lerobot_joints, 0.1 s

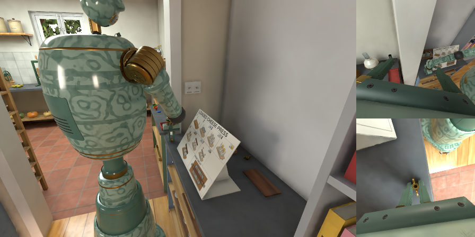R joints 39 2 -60 57 61 -95 26, 437 -45 14, -1 -2 -100, -74 67 0, 17. L joints 60 71 -26 101 -82 85 -67, 464 301 571, 40 -80 -45, -91 -40 -10, 110. Torso joints 467. Base. Camera -392 -657 593, 77 51 -38, 55 -83 -1
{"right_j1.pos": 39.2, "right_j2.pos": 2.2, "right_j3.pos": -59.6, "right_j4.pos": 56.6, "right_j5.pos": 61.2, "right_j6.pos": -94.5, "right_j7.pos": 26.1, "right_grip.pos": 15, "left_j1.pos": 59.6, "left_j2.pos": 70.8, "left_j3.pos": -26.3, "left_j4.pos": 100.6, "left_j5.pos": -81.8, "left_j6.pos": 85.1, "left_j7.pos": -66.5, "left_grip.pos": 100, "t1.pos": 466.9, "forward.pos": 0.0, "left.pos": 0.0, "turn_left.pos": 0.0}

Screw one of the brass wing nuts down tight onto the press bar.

{"right_j1.pos": 40.1, "right_j2.pos": 3.8, "right_j3.pos": -60.8, "right_j4.pos": 60.7, "right_j5.pos": 64.3, "right_j6.pos": -97.8, "right_j7.pos": 29.4, "right_grip.pos": 0, "left_j1.pos": 59.7, "left_j2.pos": 70.8, "left_j3.pos": -26.2, "left_j4.pos": 100.6, "left_j5.pos": -81.8, "left_j6.pos": 85.1, "left_j7.pos": -66.4, "left_grip.pos": 100, "t1.pos": 466.5, "forward.pos": 0.0, "left.pos": 0.0, "turn_left.pos": 0.0}
